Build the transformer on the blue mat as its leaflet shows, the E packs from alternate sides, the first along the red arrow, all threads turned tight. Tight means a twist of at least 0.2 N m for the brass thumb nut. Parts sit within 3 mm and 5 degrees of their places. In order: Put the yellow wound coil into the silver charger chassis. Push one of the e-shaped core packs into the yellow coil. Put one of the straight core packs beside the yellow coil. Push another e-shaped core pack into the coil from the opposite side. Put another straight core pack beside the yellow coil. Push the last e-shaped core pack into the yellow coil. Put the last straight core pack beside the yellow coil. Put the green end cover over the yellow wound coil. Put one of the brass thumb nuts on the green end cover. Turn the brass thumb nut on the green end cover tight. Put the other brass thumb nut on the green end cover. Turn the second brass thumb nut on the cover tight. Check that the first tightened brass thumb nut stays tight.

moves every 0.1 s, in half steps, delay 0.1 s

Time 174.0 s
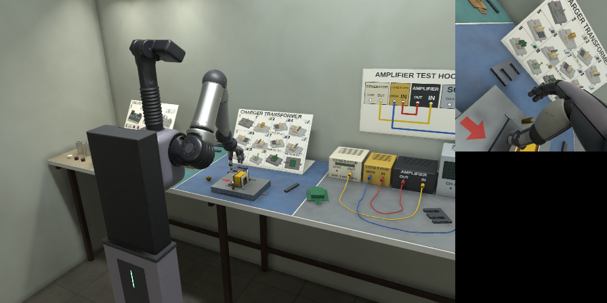C520 R499662657501600502556498583067t512500604i520579605m505579605r491534555e482556596

R547450477513542494500t501513500i500488500m500488500e467478475
R549482478515546493500t500512500i500489500m500488500e516492487
R549502478517546494500t500501500i500499500m500499500
R547514477517546495500t500507500i500497500m500497500r500500499
R547520477518546496500t500503500i500495500m500495500r500499500
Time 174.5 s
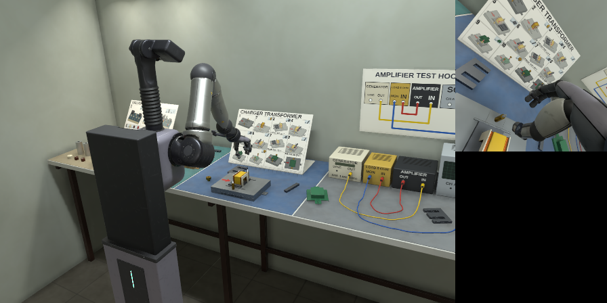C520 R509651652506599510577489563037t512515604i520565605m505564605r491534555e476550590

R547524477518546496500i500495500m500495500
R547526477518546498500t501500500i500499500m500499500
R549526478518546498500t501509499i500496499m500497499r500500499
R549524478517546500500t501500500i500499500m500499500r500501500
R549524478515546501500t500507499i500495499m500495499r500501499
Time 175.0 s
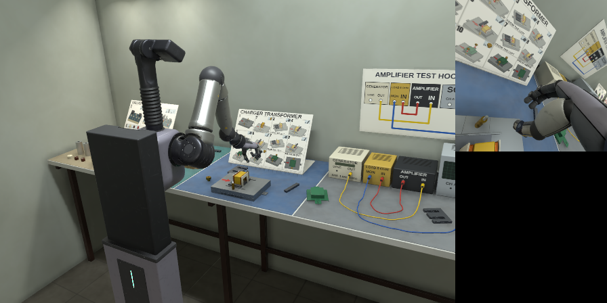C520 R519656648512597519592482534030t513519604i520561605m505561605r491533555e483554594

R550524476514546503500t499497500i500500501m500500501r500500501
R550526476513546505500
R551526476513546505500
R551524476511546506500
R553524477510548508500
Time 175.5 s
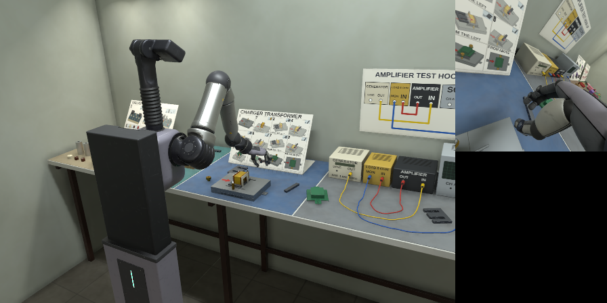C520 R528661644517596524598482504027t513520604i520559606m505559605r492534556e488559598

R554524475508548507500
R554524475507548509500
R554522475505548508500
R553522477505548508500
R554524475505548508500
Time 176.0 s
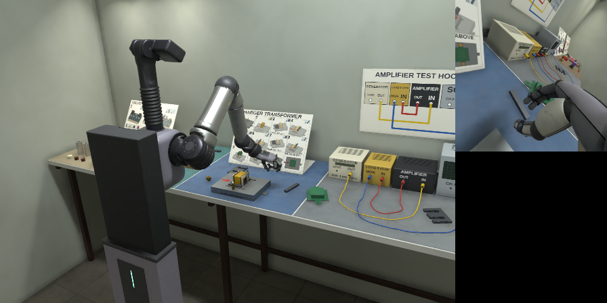C520 R541666639520595524594489468028t513519604i520560606m505560606r491534556e496564599

R553524477506546507500
R553522477506546507500
R549520478506544507500
R541516481506538507500
R531512486505528504500
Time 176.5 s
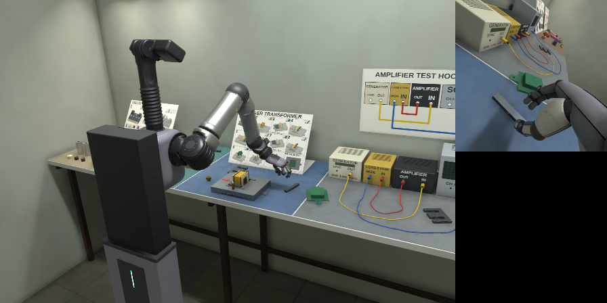C520 R551671635522595521581495441028t513519604i520560606m505560606r491534556e505571598

hold
hold
R498500499500502500500
hold
hold
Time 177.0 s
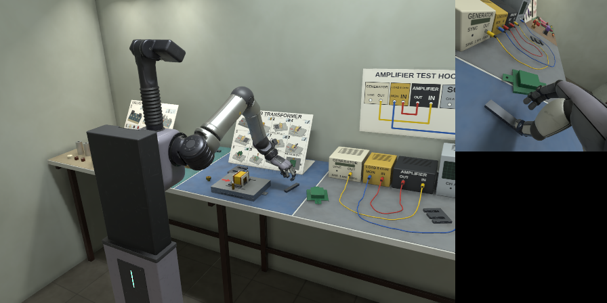C520 R556673633522595520571498429028t513519604i520560606m505560606r491534556e508574598

R498498499
hold
hold
R497496501
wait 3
R500504504494500504500
R506512507490500511500
R513522511482500519500
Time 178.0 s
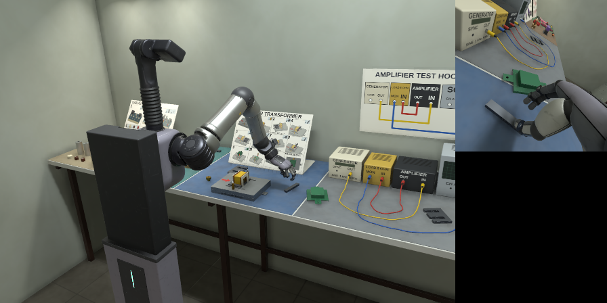C520 R556673633521596519571498429028t513519604i520560606m505560606r491534556e509575598

R519528513478500526500
R518530515475500527500
R517530513477500528500
R511532510482500521500
R506534507489500513500
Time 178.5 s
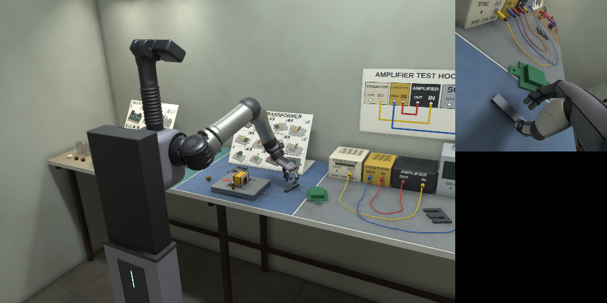C520 R560679635504600504571500429028t513519604i520560606m505560606r491534556e514585599

R501538503495500507500
R500536500
R498526499
hold
hold
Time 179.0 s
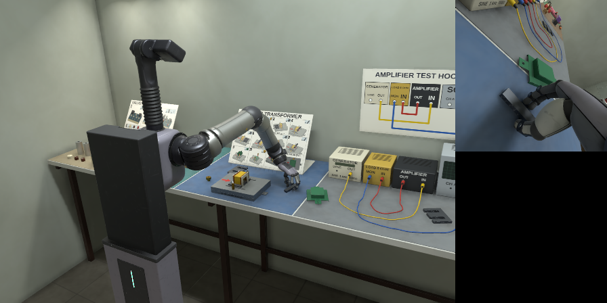C520 R560686636500600500571500429028t513519604i520560606m505560606r491534556e516594601

Ri500500499
hold
Rt500504501i500493500m500494500
Ri500495500
Ri500495500
Rt500505500i500494500m500494500
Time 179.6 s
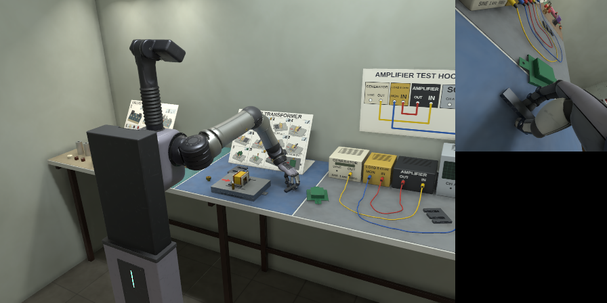C520 R560686635500600500571500429021t513522605i520555606m505556606r491534556e516594601

Rt500506500m500494500
Rt500506500i500494500m500494500
Ri500500499m500493499
Rt500506498i499496499m500497498
Rt501514496i499493498m499494497r500500498
